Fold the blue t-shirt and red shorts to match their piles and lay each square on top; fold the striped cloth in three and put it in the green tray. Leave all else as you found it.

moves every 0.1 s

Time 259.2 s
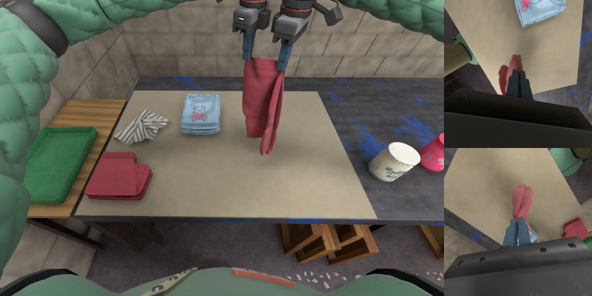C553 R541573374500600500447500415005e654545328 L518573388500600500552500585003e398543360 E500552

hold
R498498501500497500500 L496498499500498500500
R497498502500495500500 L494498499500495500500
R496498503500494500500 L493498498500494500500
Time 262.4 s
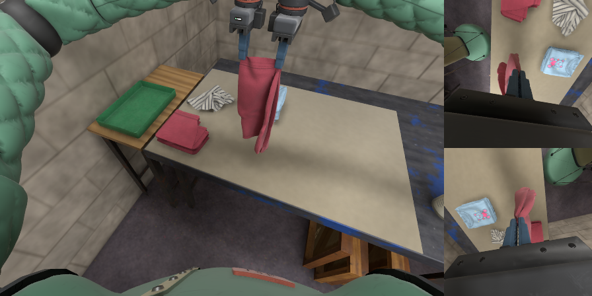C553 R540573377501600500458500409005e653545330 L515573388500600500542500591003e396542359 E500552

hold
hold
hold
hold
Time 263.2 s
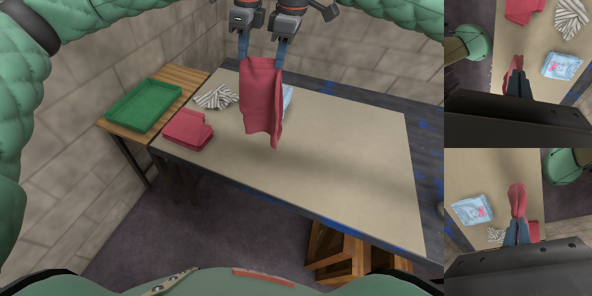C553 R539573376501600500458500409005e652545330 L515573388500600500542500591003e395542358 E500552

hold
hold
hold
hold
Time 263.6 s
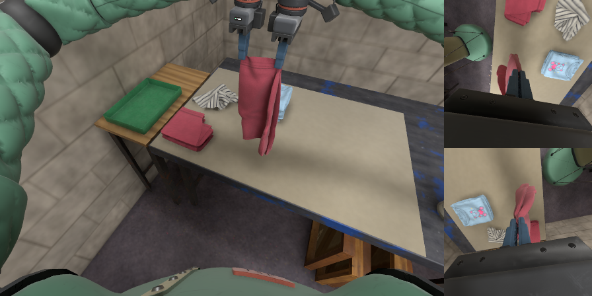C553 R539573377501600500458500409005e652545329 L515573388500600500542500591003e395542358 E500552

hold
hold
hold
hold
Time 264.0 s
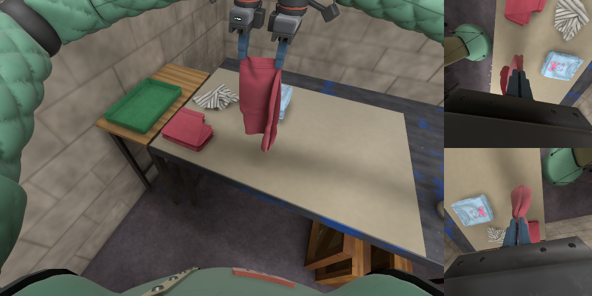C553 R539573377501600500458500409005e652545330 L515573388500600500542500591003e395542359 E500552

R499499499
hold
hold
hold
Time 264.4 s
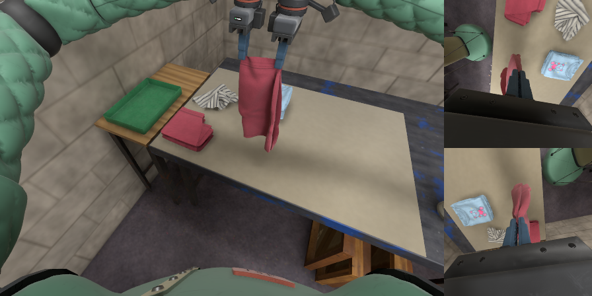C553 R539573377501600500458500409005e652545330 L515573388500600500542500591003e395542358 E500552

hold
hold
hold
hold
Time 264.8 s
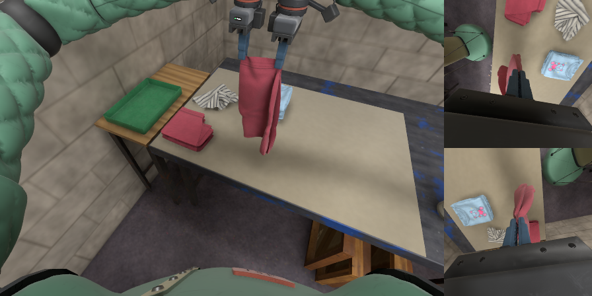C553 R539573377501600500458500409005e652545330 L515573388500600500542500591003e395542358 E500552

hold
hold
hold
hold
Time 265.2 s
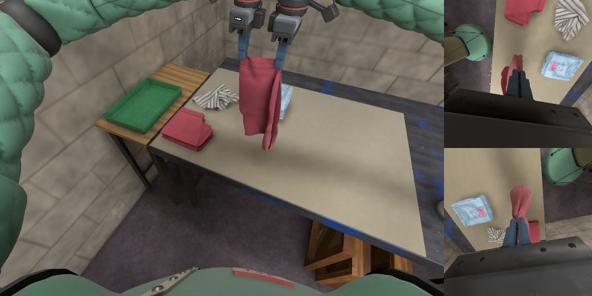C553 R539573377501600500458500409005e652545330 L515573388500600500542500591003e395542358 E500552

hold
hold
hold
hold
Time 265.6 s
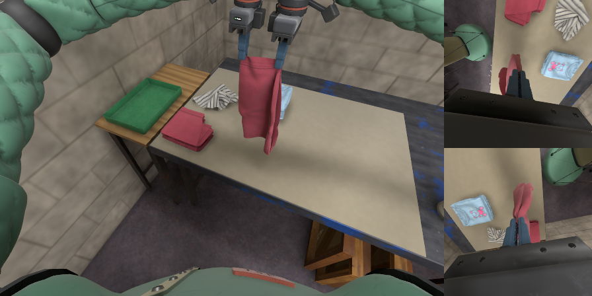C553 R539573377501600500458500409005e652545330 L515573388500600500542500591003e395542358 E500552

hold
hold
hold
hold
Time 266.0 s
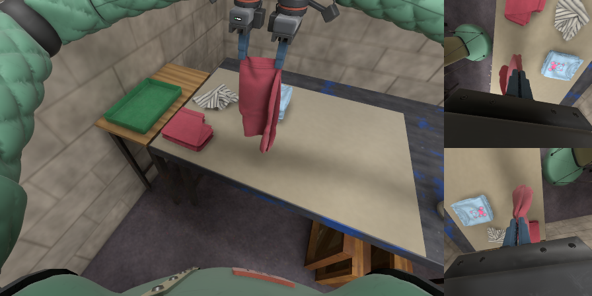C553 R539573377501600500458500409005e652545330 L515573388500600500542500591003e395542358 E500552

hold
hold
hold
hold
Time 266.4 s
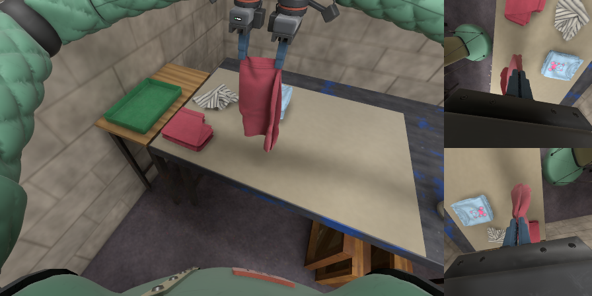C553 R539573377501600500458500409005e652545330 L515573388500600500542500591003e395542358 E500552

hold
hold
hold
hold
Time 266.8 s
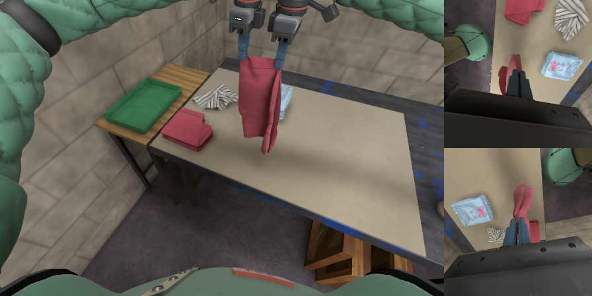C553 R539573377501600500458500409005e652545330 L515573388500600500542500591003e395542358 E500552

hold
hold
hold
hold
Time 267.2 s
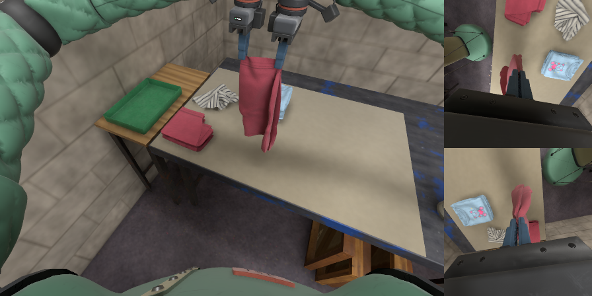C553 R539573377501600500458500409005e652545330 L515573388500600500542500591003e395542358 E500552

hold
hold
hold
hold
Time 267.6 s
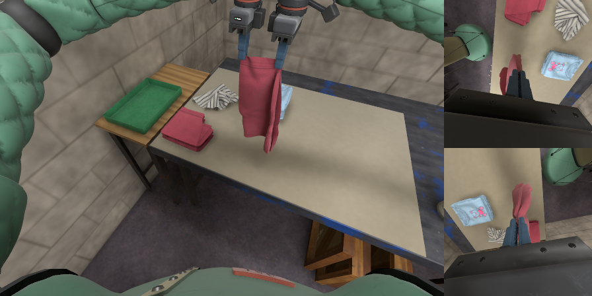C553 R539573377501600500458500409005e652545330 L515573388500600500542500591003e395542358 E500552

hold
hold
hold
hold
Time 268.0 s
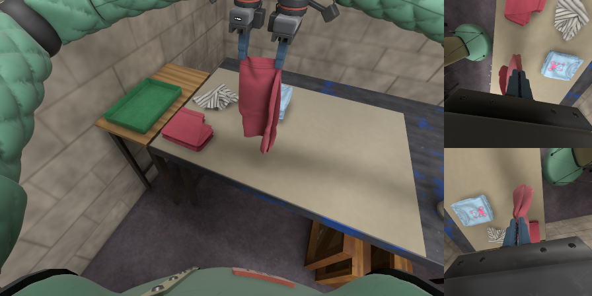C553 R539573377501600500458500409005e652545330 L515573388500600500542500591003e395542358 E500552

hold
hold
hold
hold
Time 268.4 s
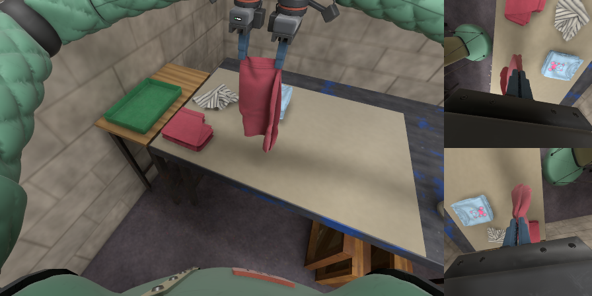C553 R539573377501600500458500409005e652545330 L515573388500600500542500591003e395542358 E500552

hold
hold
hold
hold
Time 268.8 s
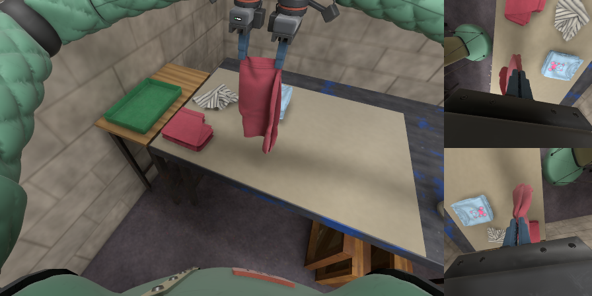C553 R539573377501600500458500409005e652545330 L515573388500600500542500591003e395542358 E500552

hold
hold
hold
hold
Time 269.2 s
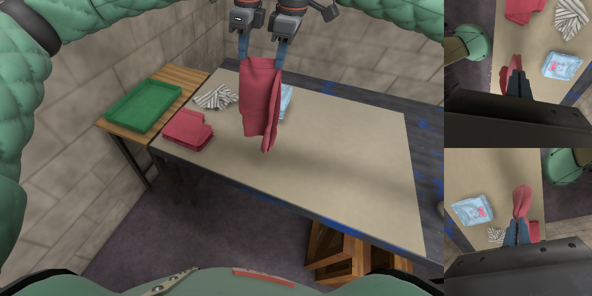C553 R539573377501600500458500409005e652545330 L515573388500600500542500591003e395542358 E500552

hold
hold
hold
hold
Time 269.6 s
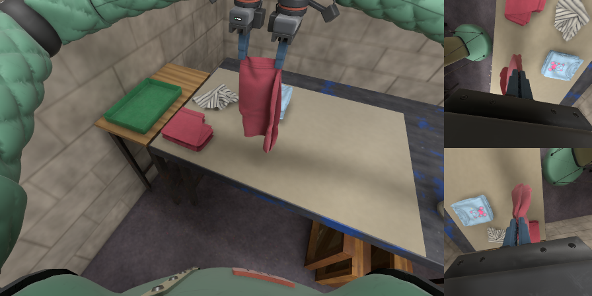C553 R539573377501600500458500409005e652545330 L515573388500600500542500591003e395542358 E500552

R498498499 L498498499e501497500
R497498500 L497498500e502492500
R495499502501500501500 L495498502501500501500e500488499
R494499504 L494499503e500489499
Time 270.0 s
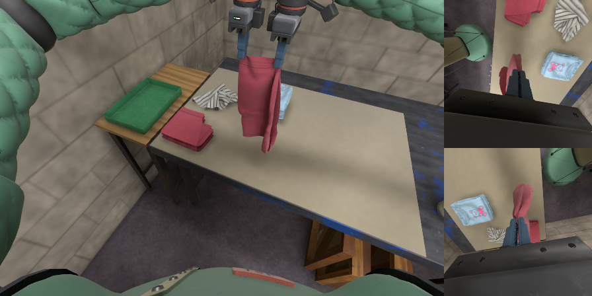C553 R539573377500600500458500409005e652546330 L514573389499600500542500591003e394538358 E500552

R492500505501500502500 L492498505501500501500
R491499506 L491498506501500502500
R489500508501499502500 L490498508501500502500
R488500510501499503500 L488498509501500502500
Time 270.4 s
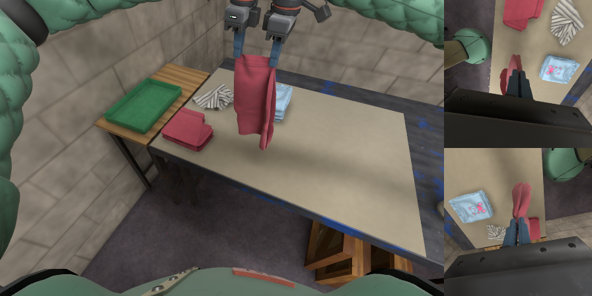C553 R536574381498600501458500409005e650546332 L511573392497600501542500591003e393536357 E500552

R486500511502500503500 L487498510501500503500
R485500511502500503500 L486498511502500503500
R485500512502499503500 L485497512502500503500
R485501512502499504500 L484497512502499503500
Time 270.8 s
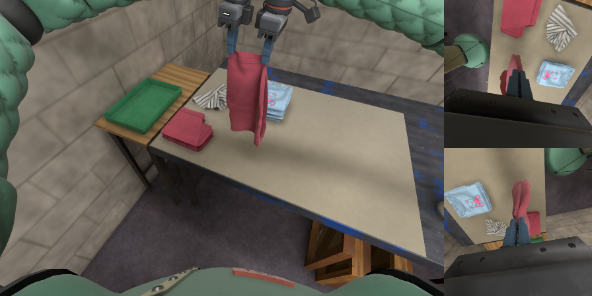C553 R530575386493600503458500409005e646548335 L506573397493600503542500591003e391535356 E500552

R483501513502500504500 L484497513502499503500e499496499
R484501513502500503500 L485498513501500503500e500487498
R484500514502500503500 L484498513501500504500e501479497
R484500513502500504500 L484497512502500504500e501485498
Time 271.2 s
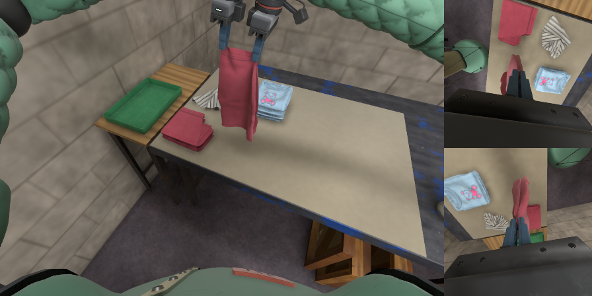C553 R524576392489599505458500409005e642550338 L500572403488599505542501591003e389528354 E500552

R484501512502499504500 L485497512502500503500e500495499
R485501512502499503500 L486498512502500503500
R486501512502500503500 L486498511
R486500510502500503500 L487498510501500502500
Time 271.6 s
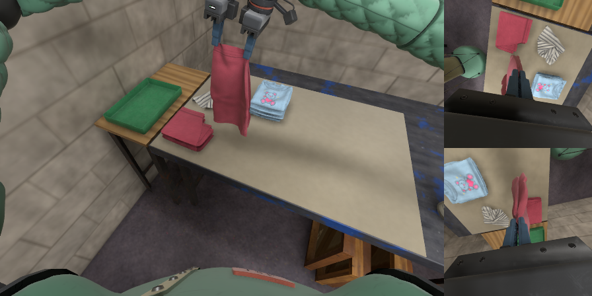C553 R518577397484598508458500409005e638551341 L494572408484598507542500591003e388526353 E500552

R488500508 L489498508501500502500
R490499507501500502500 L491498507502500503500
R492499506501500502500 L492498505
R494499504501499502500 L493498504
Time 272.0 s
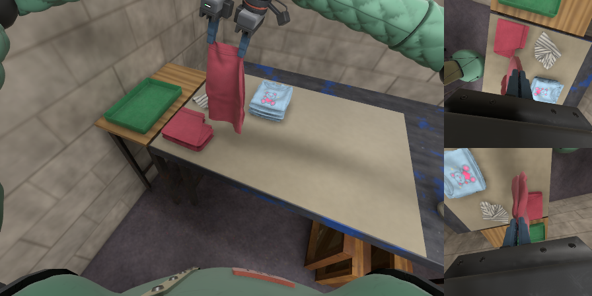C553 R515578401481598509458500409005e636553343 L491572412480598509542500591003e387525353 E500552

R495499502 L495498502
R496499501 L497498501500500501500
hold
L499498499
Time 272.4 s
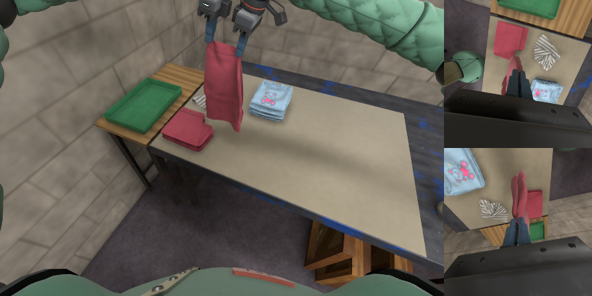C553 R513578402480598509459500409005e635553343 L489572413479597509542501591003e387525352 E500552

hold
hold
hold
hold
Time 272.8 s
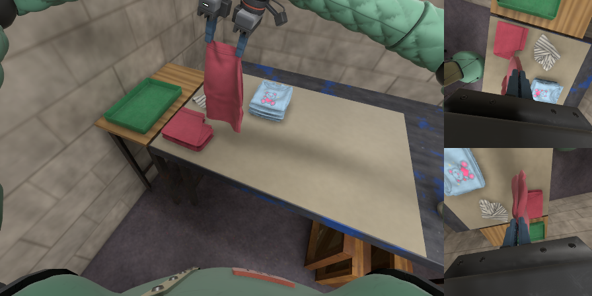C553 R513578402480597509459500409005e635553343 L489572413479597509542501591003e387525352 E500552

hold
hold
hold
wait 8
R500498499 L500498498
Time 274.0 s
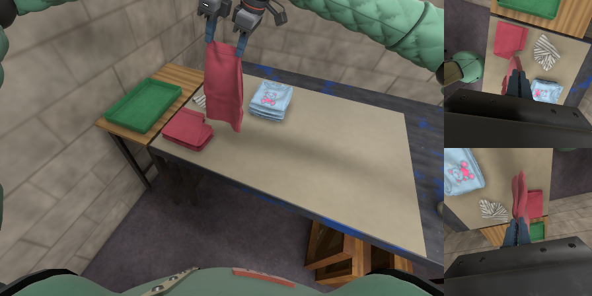C553 R513578402480598509459500409005e635553343 L489572413479597509542501591003e387525352 E500552

R502499499 L502499498
R504499498e500501500 L505499499
R507500498e503501498 L507500499
R510500498 L510500498
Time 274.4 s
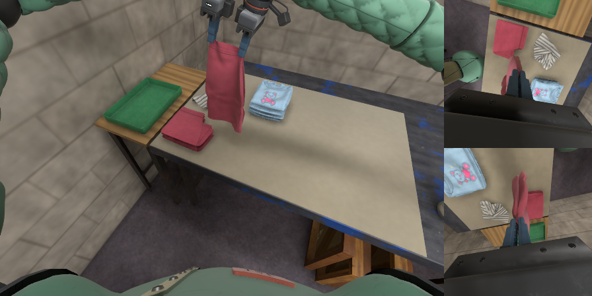C553 R516578402480598509459500409005e637553342 L492572413479597509542501591003e389525353 E500552

R512501498 L512501498
R514502498 L515503498
R516501499 L516502499
R518502499500500500500 L518502499
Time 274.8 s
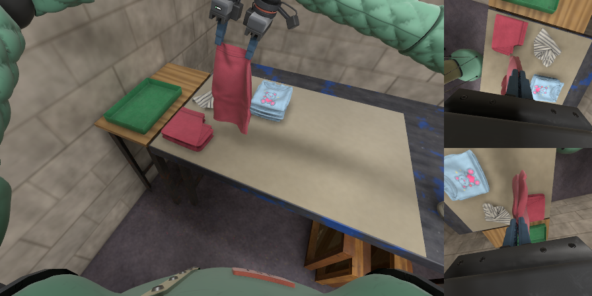C553 R521580402480597509459500409005e641554339 L497574413479597509542501591003e393526355 E500552

R519503498 L520503498e522503508
R520503498 L521504498
R522503498 L522503498
R524503499 L523504498
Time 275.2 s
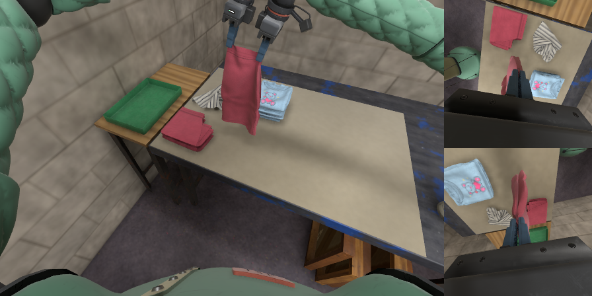C553 R530581402480597509459500409005e647555334 L506575413479597509542501591003e401526358 E500552

R524504499 L524504498
R523503498e512503489 L524504498
R522503498 L523503498
R522503498 L522503498
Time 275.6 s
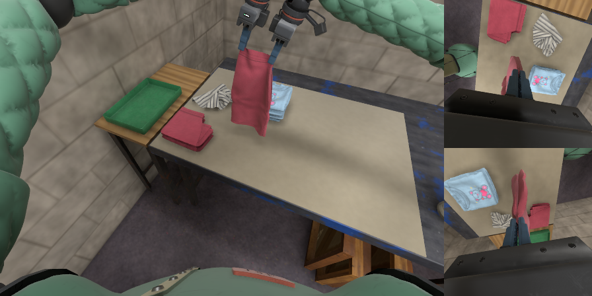C553 R541584402480597509459500409005e654556328 L517578412479597509542501591003e409527360 E500552

R522504498 L522503498e527504506
R521503498 L521503499
R521503498 L521503498
R519502498 L518503498
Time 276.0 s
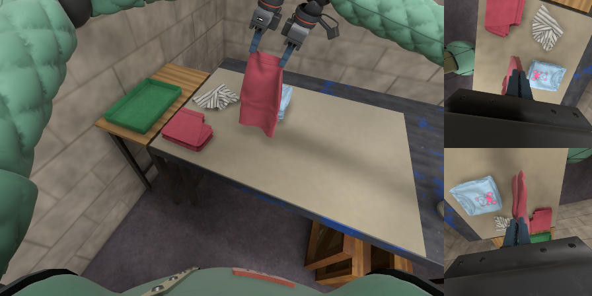C553 R550586401480597509459500409005e659557322 L526580412479597509542501591003e418528362 E500552

R517502499 L517502499
R514501499 L515501499
R512501499 L513502498
R510500499 L510501498
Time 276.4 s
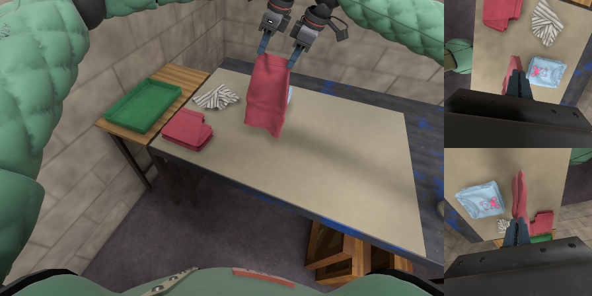C553 R557588402480597509459500409005e663558318 L533581412479597509542501591003e424529363 E500552

R508500499 L507500498
R505499498 L505499498
R502499498 L503500498
R499502498 L500503498
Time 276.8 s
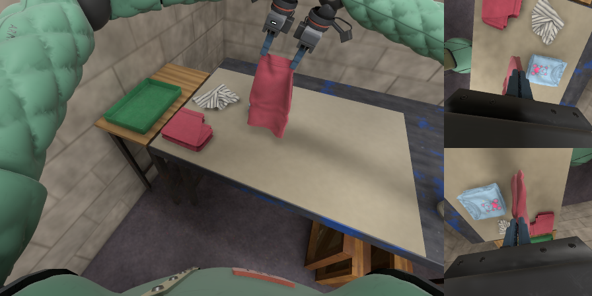C553 R559588402480597509459500409005e664558316 L535582412479597509542501591003e426529364 E500552

R498505498 L498506498500500499500
R497508497500500499500e497503504 L496508498e502507501
R496508497 L496509497500500499500
R495509497500500499500 L495510496500500499500
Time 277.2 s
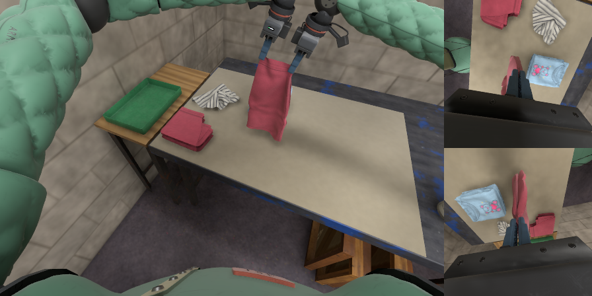C553 R558592401481598509458500409005e664559316 L534586412481598509542500591003e425531364 E500552

R495510496499500499500 L495512496
R494511496 L493512497499500498500
R493511496500499498500 L493513496
R492511496500499498500 L492513495499499498500
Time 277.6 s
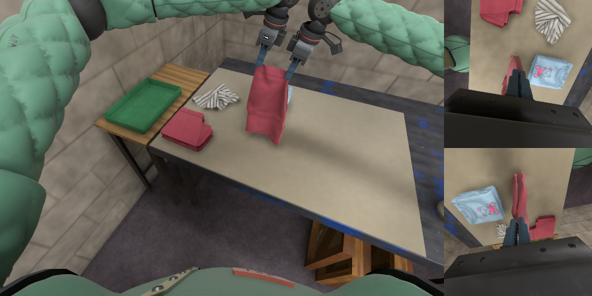C553 R556597400483598508459500409005e663561317 L532592411482598508542500591003e422535364 E500552

R491511495499500498500 L492513494
R491510494500500498500 L490512495500500498500
R490509493501500498500 L489511494501501497500
R487509493502500497500 L487511493502500497500
